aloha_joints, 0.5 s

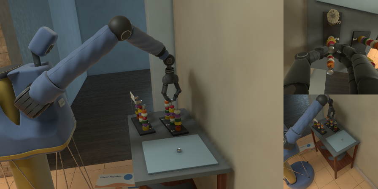R joints 126 -1 -130 82 -55 40 -14, 837 114 204, 1 -1 -100, -99 -13 -1, 13, tips 0 -19 176, 15 17 177, -15 16 177. Torso joints 613. Base. Camera 556 -1370 736, 5 95 -31, 99 -8 -9
[2.195, -0.017, -2.266, 1.435, -0.959, 0.694, -0.249, 0.08, 0.000, -0.019, 0.176, 0.015, 0.017, 0.177, -0.015, 0.016, 0.177, 0.613, 0.000, 0.000, 0.000]

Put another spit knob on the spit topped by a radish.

[2.095, 0.043, -2.086, 1.403, -1.182, 0.581, 0.667, 0.00, 0.000, -0.008, 0.171, 0.015, 0.009, 0.174, -0.015, 0.009, 0.175, 0.613, 0.000, 0.000, 0.000]
